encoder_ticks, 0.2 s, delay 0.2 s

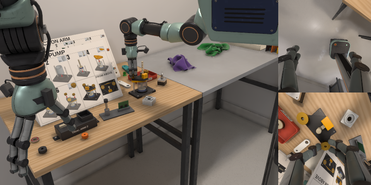R joints 31 15 61 13 -93 -128, 572 -370 116, 0 -1 -100, -52 86 0, 17, tips 0 -17 145, 12 17 146, -12 17 147. L joints -40 133 126 -85 34 -41, 377 356 265, 0 0 -100, 0 -100 0, 126, tips 0 75 145, 12 -74 147, -12 -74 147. Torso joints 862. Base. Camera 4 639 586, 42 -79 -45, -89 -45 -5
2402,2222,2747,2193,985,589,17,0,-17,145,12,17,146,-12,17,147,1594,3559,3477,1082,2439,1582,126,0,75,145,12,-74,147,-12,-74,147,862,0,0,2048

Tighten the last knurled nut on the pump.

2399,2225,2754,2199,983,1178,2,0,-10,142,12,10,144,-12,10,144,1594,3558,3477,1081,2440,1582,126,0,75,145,12,-74,147,-12,-74,147,862,0,0,2048
